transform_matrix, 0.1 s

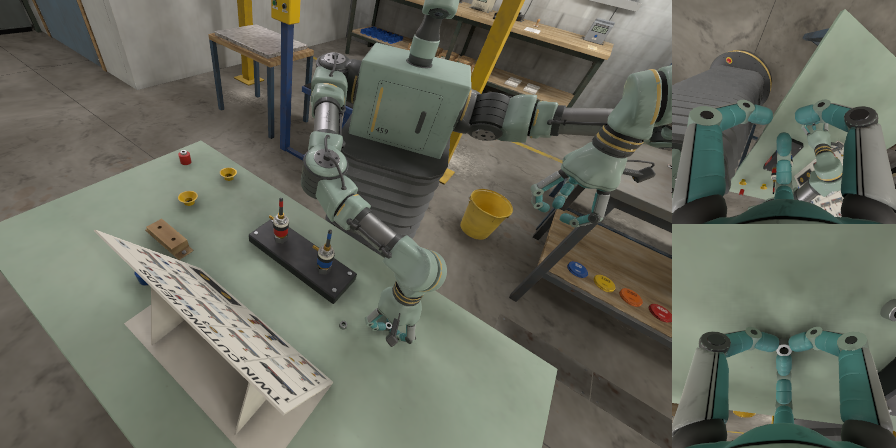R 527 122 -1, 0 0 -100, -56 -83 0, 13, tips 0 -15 132, 13 7 132, -12 7 132. L 344 350 314, 0 -1 -100, 76 65 -1, 29, tips 0 22 133, 19 -11 132, -20 -11 132. Base. Camera 924 16 685, -70 -11 -71, -29 95 13
right matrix: 0.830 -0.558 -0.001 0.527 -0.558 -0.830 -0.001 0.122 0.000 0.001 -1.000 -0.001; gripper: 0.013; thumb: 0.000 -0.015 0.132; index: 0.013 0.007 0.132; middle: -0.012 0.007 0.132
left matrix: -0.649 0.760 -0.002 0.344 0.760 0.649 -0.007 0.350 -0.004 -0.006 -1.000 0.314; gripper: 0.029; thumb: 0.000 0.022 0.133; index: 0.019 -0.011 0.132; middle: -0.020 -0.011 0.132
base: 0.000 0.000 0.000

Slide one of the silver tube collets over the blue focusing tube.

right matrix: 0.830 -0.558 0.000 0.527 -0.558 -0.830 0.001 0.122 -0.001 0.000 -1.000 0.022; gripper: 0.000; thumb: 0.000 -0.010 0.129; index: 0.004 0.003 0.126; middle: -0.004 0.002 0.126
left matrix: -0.649 0.760 -0.002 0.344 0.760 0.649 -0.005 0.350 -0.003 -0.005 -1.000 0.315
